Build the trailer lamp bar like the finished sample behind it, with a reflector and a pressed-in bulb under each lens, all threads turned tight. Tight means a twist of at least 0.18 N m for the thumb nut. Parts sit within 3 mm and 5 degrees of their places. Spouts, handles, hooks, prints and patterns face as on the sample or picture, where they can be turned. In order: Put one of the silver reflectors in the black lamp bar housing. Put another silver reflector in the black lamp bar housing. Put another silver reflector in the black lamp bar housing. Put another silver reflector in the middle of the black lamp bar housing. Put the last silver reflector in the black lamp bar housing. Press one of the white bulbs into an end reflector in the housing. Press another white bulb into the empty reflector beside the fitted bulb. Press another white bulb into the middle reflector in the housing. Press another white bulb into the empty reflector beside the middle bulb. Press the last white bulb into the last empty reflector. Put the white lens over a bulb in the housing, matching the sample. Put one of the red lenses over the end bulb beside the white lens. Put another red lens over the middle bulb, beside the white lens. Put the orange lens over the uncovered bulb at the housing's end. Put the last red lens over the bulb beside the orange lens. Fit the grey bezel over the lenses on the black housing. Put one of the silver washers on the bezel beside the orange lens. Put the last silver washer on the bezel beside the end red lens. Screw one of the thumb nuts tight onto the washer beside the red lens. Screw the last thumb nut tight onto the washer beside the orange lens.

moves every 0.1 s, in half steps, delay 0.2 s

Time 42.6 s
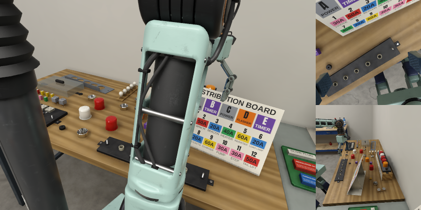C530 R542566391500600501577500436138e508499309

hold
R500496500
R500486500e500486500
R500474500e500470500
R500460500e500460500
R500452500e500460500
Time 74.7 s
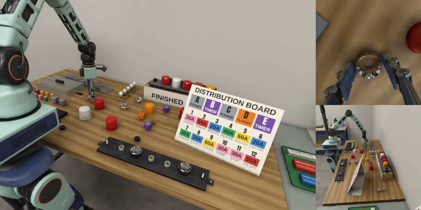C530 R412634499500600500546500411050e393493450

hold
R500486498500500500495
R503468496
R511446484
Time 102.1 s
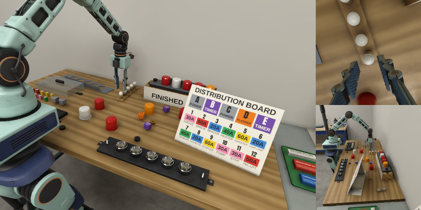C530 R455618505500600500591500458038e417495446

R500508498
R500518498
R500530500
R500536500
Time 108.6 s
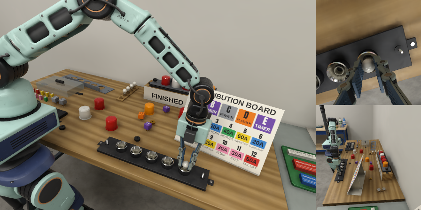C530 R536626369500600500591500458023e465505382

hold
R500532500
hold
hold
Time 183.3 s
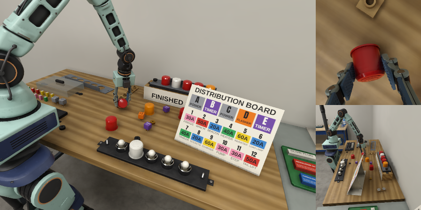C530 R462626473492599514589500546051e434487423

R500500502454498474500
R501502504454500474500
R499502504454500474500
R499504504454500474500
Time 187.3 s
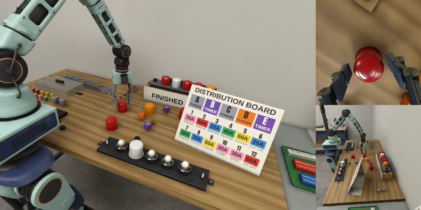C530 R462628474500600500589500546070e426489434

hold
hold
hold
hold
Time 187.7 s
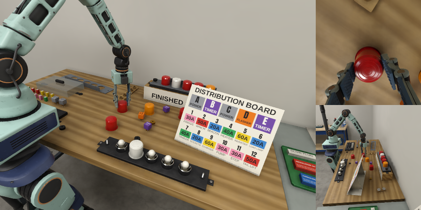C530 R462628474500600500589500546051e426489434

R500500500500500500495
hold
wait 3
R500486500
R501470496
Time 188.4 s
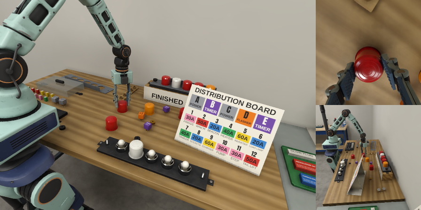C530 R462628474500600500589500546051e426489434

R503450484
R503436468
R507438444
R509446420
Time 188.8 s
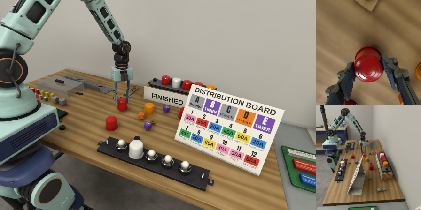C530 R462622473500600500589500546051e424485430

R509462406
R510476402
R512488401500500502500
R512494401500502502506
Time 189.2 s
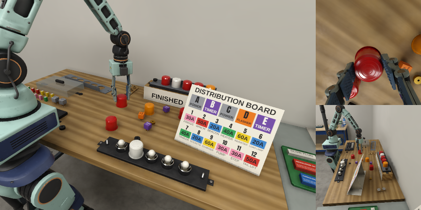C530 R464610457501600500589499546052e420475417

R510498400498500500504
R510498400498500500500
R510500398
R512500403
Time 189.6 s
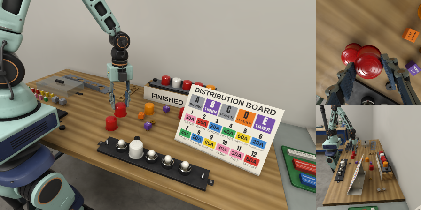C530 R466608437500600501589500546052e418471405

R511500407
R509500416
R506500436
R505500458
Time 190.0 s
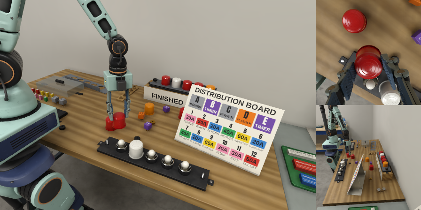C530 R469608412500600500589500546051e418469396

R503500480
R501500494500500500500
hold
hold
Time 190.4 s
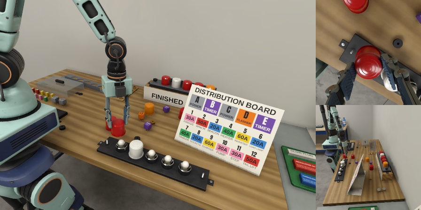C530 R470608402500600500589500546051e418468393

R500494500
R500490500
R500490502
R500492502
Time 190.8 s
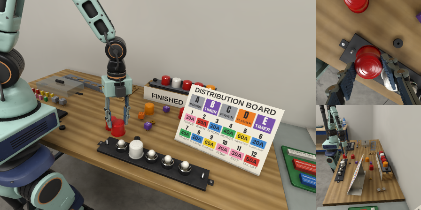C530 R470608402500600500589500546051e417468393

R500494500
hold
hold
hold
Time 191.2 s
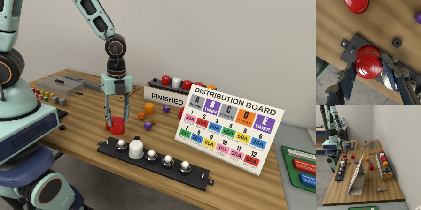C530 R470606402500600500589500546051e416467392

R506504489
R512508476
R520516465
R522524461
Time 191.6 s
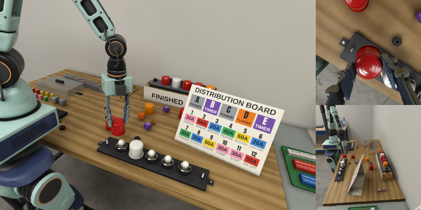C530 R471607400500600500589500546051e416467392

R515536472e539516508
R506542489
R502536498
R500528500
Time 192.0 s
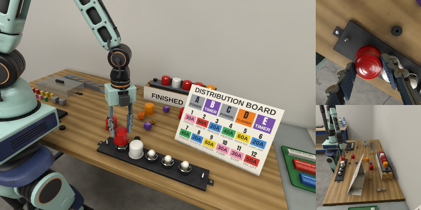C530 R474612394500600500589500546051e424470392

R500524500
R500522500
R500522500
R500518500
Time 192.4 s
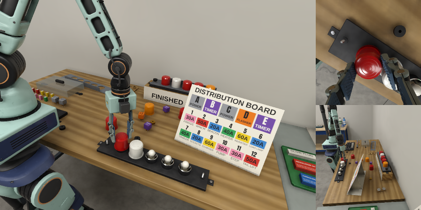C530 R475620393500600500589500546051e430473393

R500510500
hold
hold
R498502500500500500510
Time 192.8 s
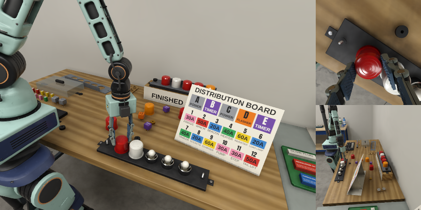C530 R475623393500600500589500546051e433475394

hold
R500500500
hold
hold
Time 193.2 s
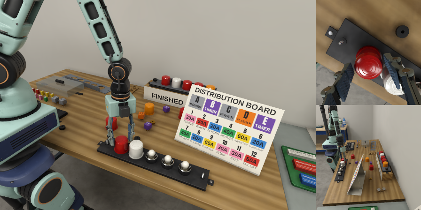C530 R474623393500600500589500546061e433475394

hold
R500490500
R500478502
R494472509
R491472521
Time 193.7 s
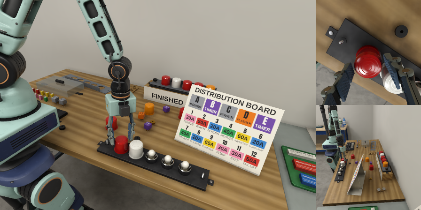C530 R475621394500600500589500546061e432475394

R481478542
R470488560500500500509
R464494575
R463498581
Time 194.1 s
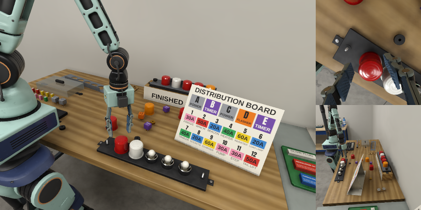C530 R471616400500600500589500546061e426471395

R460500583
R460502585
R461504579
R467506568
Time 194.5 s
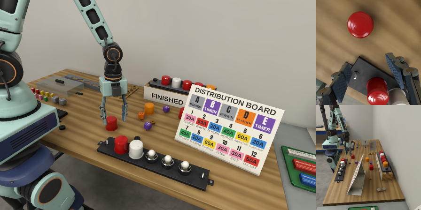C530 R464615416500600500589500546070e420470402

R478504549
R487502532
R494502515
hold
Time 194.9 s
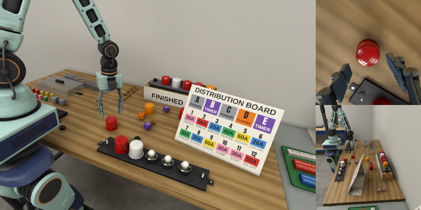C530 R456616432500600500589500546070e417471408

R500500500500500500500
hold
hold
R502512498
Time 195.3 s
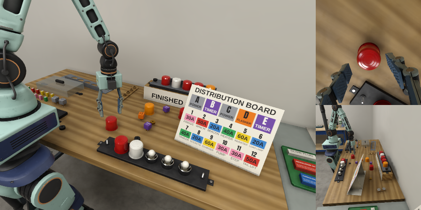C530 R456617433500600500589500546070e417471409

R503526496
R500538498
R500544500
R500538500
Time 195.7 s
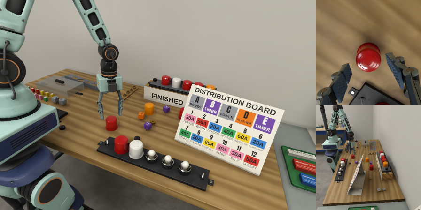C530 R456619433500600500589500546070e419473410

R500526500
R500514500
hold
R500500500
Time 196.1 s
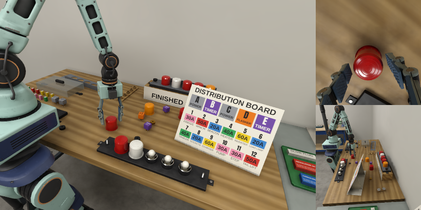C530 R456628433500600500589500546070e425477415

R500498500500500500478
hold
R500500500
hold
hold
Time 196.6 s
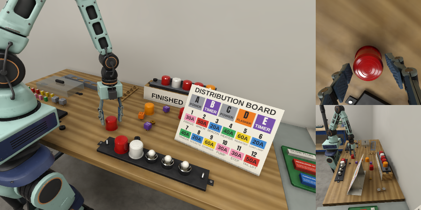C530 R456628433500600500589500546064e426477415

hold
R500500500500500500494
hold
hold
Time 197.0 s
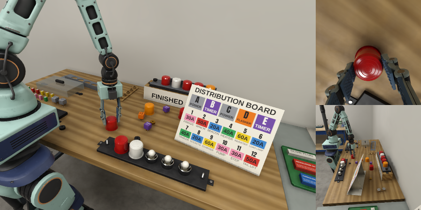C530 R456628433500600500589500546052e426477415

hold
hold
R500486500
R502470498
R509446491
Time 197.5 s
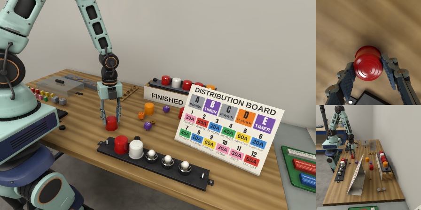C530 R456628433500600500589500546051e426477415

R519428481
R539430462
R557442446
R567460438
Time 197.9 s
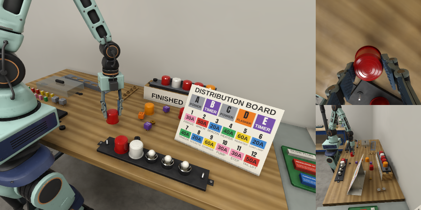C530 R458617431500600500589500546051e418472408

R572476433e517502482
R576488429500500500500e530510489
R576496429
R576502429
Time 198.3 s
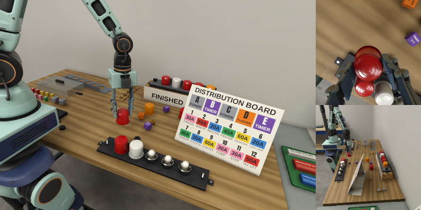C530 R475606415500600500589500546051e419469400

R577504427
R574506431
R562508441
R547508457
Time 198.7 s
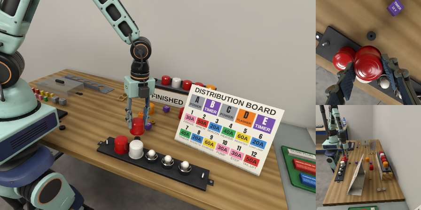C530 R492607399499600500589501546051e429473397

R531506471
R514502486
R505500497
hold
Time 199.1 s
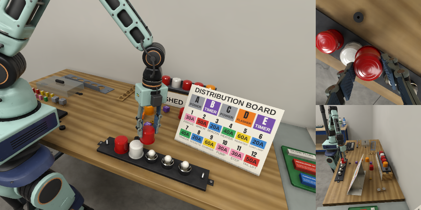C530 R501608390499600500589500546051e437478394

hold
R506502489
R512506476
R518516462
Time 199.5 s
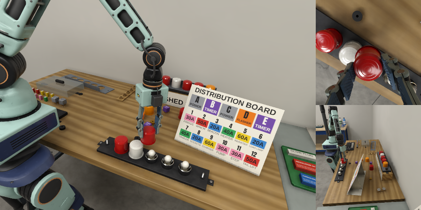C530 R501608390500600500589500546051e437478394

R523524459
R517536472
R506542489
R500536498
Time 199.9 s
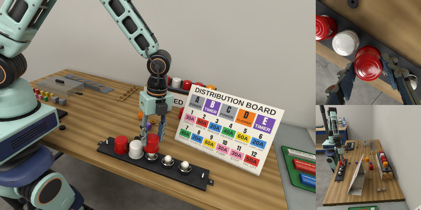C530 R505612382500600500589500546051e442481391

R500526498
R500524498
R500524500
R500522500
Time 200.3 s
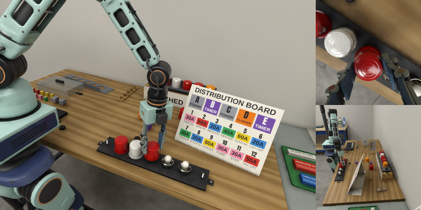C530 R506620381500600500589500546051e447484390

R500518500
R500510500
hold
hold
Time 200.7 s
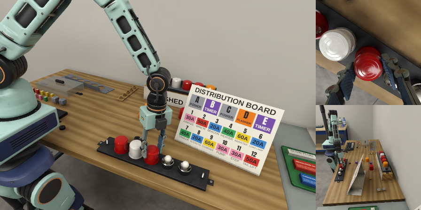C530 R505625381500600500589500546051e450487390

R500500500500500500510
hold
hold
hold
hold
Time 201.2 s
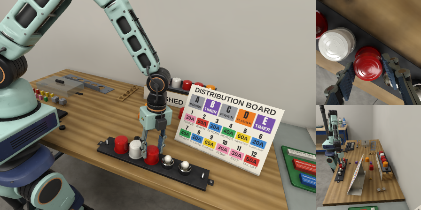C530 R506625381500600500589500546058e450487390

hold
R500486502
R500468502
R499448508
R497438518
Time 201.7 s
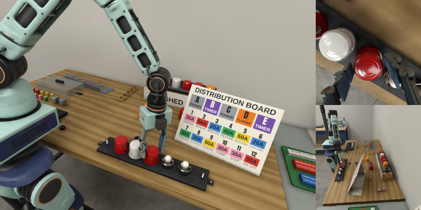C530 R506624381500600500589500546062e449486390

R497448542
R495466566500500500508
R496486586e483496544
R494498598
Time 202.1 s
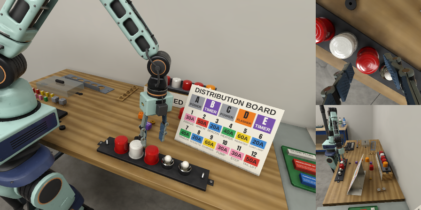C530 R505612386500600500589500546062e442481392

R493500604
R493500606
R491500604
R493502604
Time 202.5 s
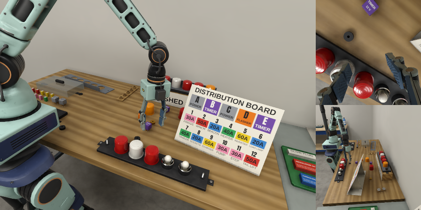C530 R504610407500600500589500546070e439481402

R494500600
R494500602
R493500606
R493502606
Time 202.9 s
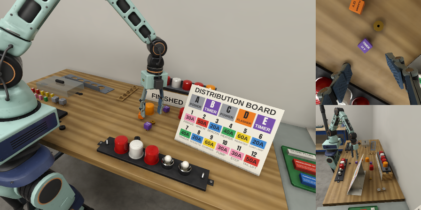C530 R503610427500600500589500546070e438483411

R494504602
R494506600e498530552
R495514596
R495522582
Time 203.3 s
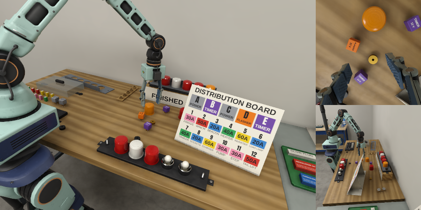C530 R501610453500600500589500546070e437488422

R498526552
R500524524
R501514508
R500506502
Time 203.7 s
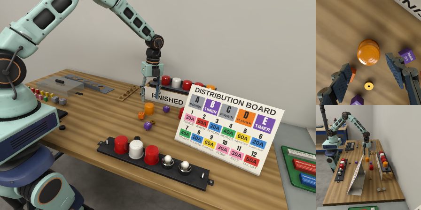C530 R500615471500600500589500546070e438496432

R500500500500500500500
hold
hold
R498512498
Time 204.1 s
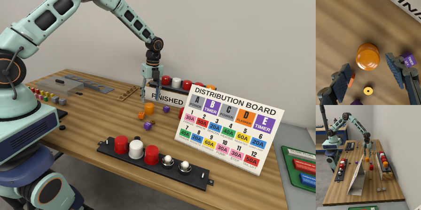C530 R500616472500600500589500546070e439497432

R499526496
R498540498
R500544500
R500540500
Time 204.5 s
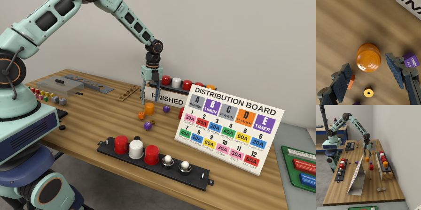C530 R499619472500600500589500546070e439498433

R500526500
R500512500
R500504500
hold
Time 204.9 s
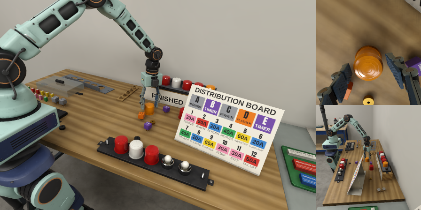C530 R499628472500600500589500546070e442502435

R500500500500500500478
hold
hold
hold
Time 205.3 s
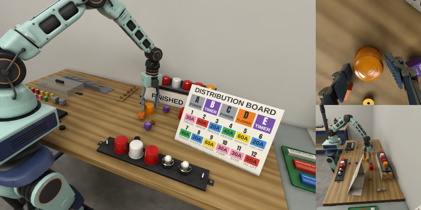C530 R499628472500600500589500546063e442503435

hold
hold
R500500500500500500495
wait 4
R500486498
R501470496
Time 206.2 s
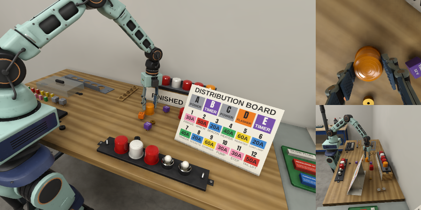C530 R499628472500600500589500546052e442503435

R505448483
R512434465
R521434443
R527446421
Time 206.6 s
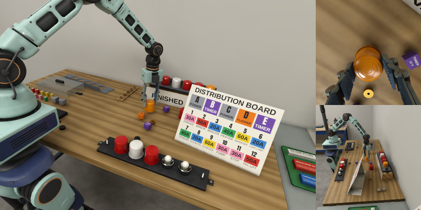C530 R500620469500600500589500546052e440499432

R533460408
R531472406
R534482402
R534488400e510488461
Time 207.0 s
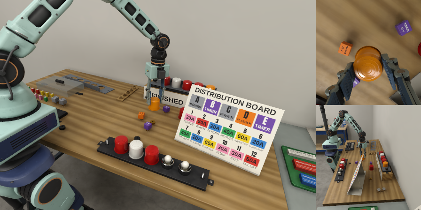C530 R506609451500600500589500546052e440490422

R534492404e514492466
R534496404e516496462
R534498400
R534500400
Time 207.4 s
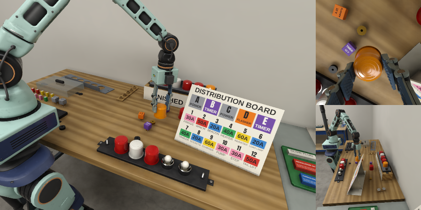C530 R514606430500600500589500546052e443487413

R534500402
R534504404
R534506400
R534506400
